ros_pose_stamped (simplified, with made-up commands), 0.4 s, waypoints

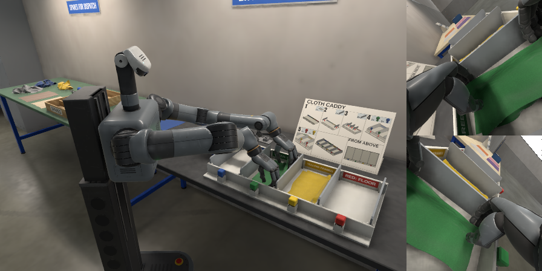R 592 12 47, 2 -3 -100, 79 -61 3, 24, tips 17 27 124, 25 67 125, 6 68 125, -14 67 121. L 703 168 45, 3 -3 -100, -77 63 -5, 34, tips 17 -21 123, 26 -72 125, 6 -71 124, -15 -72 121. Base. Camera 338 -951 728, -2 90 -43, 100 0 -4
right_pose: {position: {x: 0.5920, y: 0.0118, z: 0.0466}, orientation: {x: 0.898, y: 0.439, z: 0.004, w: 0.017}}
right_gripper: {position: 0.0245}
right_thumb: {thumb_x: 0.0171, thumb_y: 0.0267, thumb_z: 0.1236}
right_index: {index_x: 0.0254, index_y: 0.0672, index_z: 0.1248}
right_middle: {middle_x: 0.0056, middle_y: 0.0682, middle_z: 0.1248}
right_ring: {ring_x: -0.0144, ring_y: 0.0672, ring_z: 0.1213}
left_pose: {position: {x: 0.7035, y: 0.1680, z: 0.0454}, orientation: {x: -0.429, y: 0.903, z: -0.022, w: 0.008}}
left_gripper: {position: 0.0340}
left_thumb: {thumb_x: 0.0167, thumb_y: -0.0214, thumb_z: 0.1232}
left_index: {index_x: 0.0258, index_y: -0.0723, index_z: 0.1250}
left_middle: {middle_x: 0.0056, middle_y: -0.0715, middle_z: 0.1241}
left_ring: {ring_x: -0.0148, ring_y: -0.0717, ring_z: 0.1213}
base: {forward: 0.0000, left: 0.0000, turn_left: 0.000}

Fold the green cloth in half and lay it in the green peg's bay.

right_pose: {position: {x: 0.5868, y: 0.0166, z: 0.0712}, orientation: {x: 0.898, y: 0.437, z: 0.013, w: 0.037}}
right_gripper: {position: 0.0248}
right_thumb: {thumb_x: 0.0169, thumb_y: 0.0262, thumb_z: 0.1239}
right_index: {index_x: 0.0254, index_y: 0.0675, index_z: 0.1248}
right_middle: {middle_x: 0.0056, middle_y: 0.0682, middle_z: 0.1250}
right_ring: {ring_x: -0.0140, ring_y: 0.0674, ring_z: 0.1213}
left_pose: {position: {x: 0.7097, y: 0.1642, z: 0.0526}, orientation: {x: -0.432, y: 0.899, z: -0.072, w: 0.034}}
left_gripper: {position: 0.0341}
left_thumb: {thumb_x: 0.0168, thumb_y: -0.0209, thumb_z: 0.1235}
left_index: {index_x: 0.0256, index_y: -0.0721, index_z: 0.1244}
left_middle: {middle_x: 0.0056, middle_y: -0.0711, middle_z: 0.1242}
left_ring: {ring_x: -0.0144, ring_y: -0.0718, ring_z: 0.1213}
base: {forward: 0.0001, left: 0.0000, turn_left: -0.001}
